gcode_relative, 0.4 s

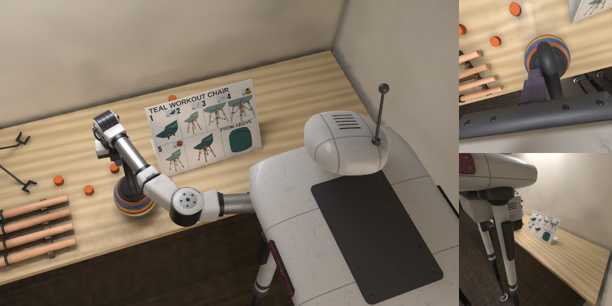R 616 507 968, 0 1 -100, -10 -99 -1, 0. Base. Camera -317 470 2395, 50 -20 -84, -33 -94 2

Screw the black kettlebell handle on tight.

G91 G1 X-24.3 Y-12.0 Z33.1 A0.0 B0.0 C0.0 S0.1
